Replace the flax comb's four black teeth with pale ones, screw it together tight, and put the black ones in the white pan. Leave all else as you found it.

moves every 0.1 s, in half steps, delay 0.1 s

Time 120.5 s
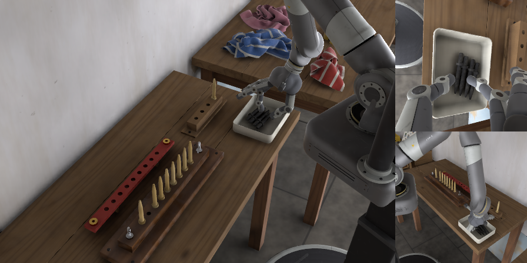C541 R567773589462592490417471547026t500474676i530613666m500524678r470615665e564624556

Ri500508493r500507495
Rr500504497
R500490500i500503498
R500470500i500503497
R500444500i500505496
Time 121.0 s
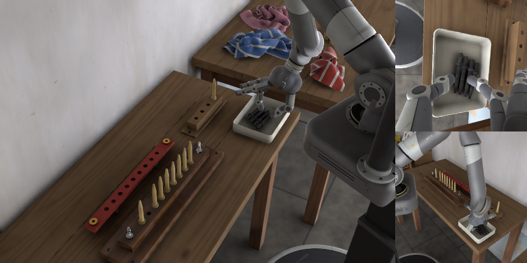C541 R567771589462592490417471547027t500474676i530622660m500524678r470625657e564623555

R502418500i500502498
R494404503500498498500e514432440
R483402506501496496500e509438432
R460416517503492494500e497454434
R433440531507488489500
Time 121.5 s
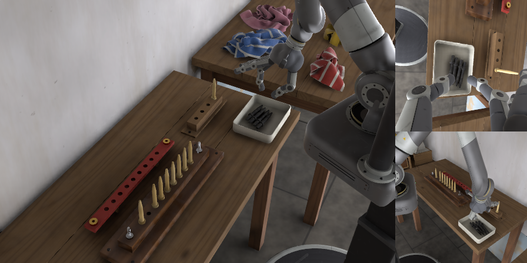C541 R564748590464593491416471545027t500474676i530624657m500524678r470625657e568607542

R414468539508486487500
R405488543510486485500
R403498543510484485500e438538474
R403498543512484484500e437544478
R403500543512484484500e441548481
